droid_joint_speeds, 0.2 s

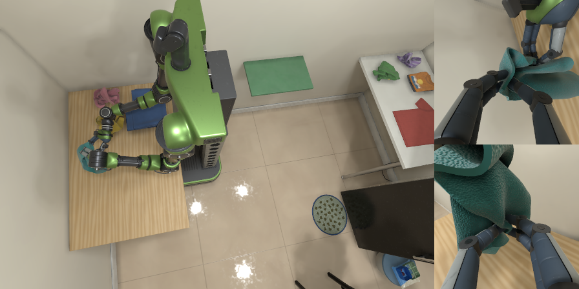R joints -10 5 80 80 -70 9, 603 44 175, 74 62 -25, 64 -77 0, 0, tips 0 -9 145, 12 6 147, -12 5 146. L joints -5 6 119 12 -108 -29, 582 87 291, 67 -55 -50, -38 32 -87, 0, tips 0 7 146, 12 -5 147, -12 -8 148. Torso joints 728. Base. Camera 57 497 1524, -13 -27 -95, -98 17 9

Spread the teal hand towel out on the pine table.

[0.00, 0.00, 0.00, 0.00, 0.00, 0.00, 1.00, 0.000, 0.000, 0.000, 0.000, 0.000, 0.000, 0.000, 0.000, 0.000, 0.00, 0.00, 0.00, 0.00, 0.00, 0.00, 1.00, 0.000, 0.000, 0.000, 0.000, 0.000, 0.000, 0.000, 0.000, 0.000, 0.000, 0.000, 0.000, 0.00]
